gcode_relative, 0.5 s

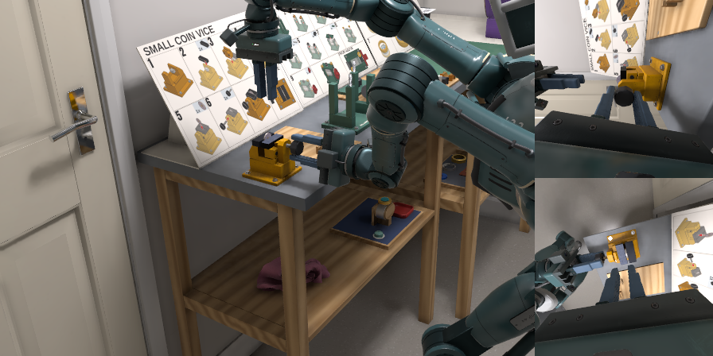R 557 -172 187, -1 1 -100, 85 -52 -1, 16. L 497 -135 78, 85 -52 0, 12 20 -97, 32. Base. Camera 404 1112 621, 11 -89 -44, -99 -10 -6

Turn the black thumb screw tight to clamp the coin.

T2 G91 G1 X0.1 Y-0.4 Z0.0 A-48.6 B25.1 C-11.6 S40.4
